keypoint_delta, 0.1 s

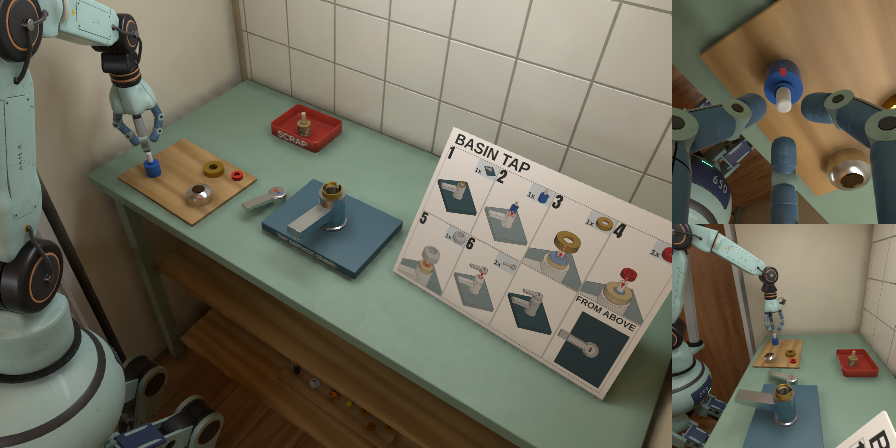R -424 722 1015, 0 100 0, 99 0 -16, 27, tips 0 -22 147, 19 10 147, -19 11 146. Base. Camera 823, 0 69 72, 100 0 0

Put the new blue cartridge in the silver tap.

R501520496504500499496500501i500500500m500501500
